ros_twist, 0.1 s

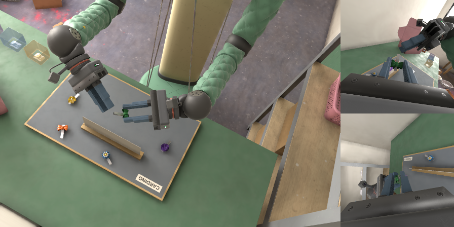R 656 -260 1049, 58 69 -44, 11 -59 -80, 18. L 652 -199 1024, 26 -95 -19, -95 -28 10, 31. Camera 1019 -132 1749, -48 7 -87, -15 97 16

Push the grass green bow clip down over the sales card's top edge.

right_twist: {linear: {x: 0.021, y: 0.048, z: -0.033}, angular: {x: 0.02, y: 0.05, z: 0.00}}
right_gripper: {position: 0.018}
left_twist: {linear: {x: 0.002, y: 0.002, z: -0.001}, angular: {x: 0.00, y: 0.00, z: 0.00}}
left_gripper: {position: 0.026}
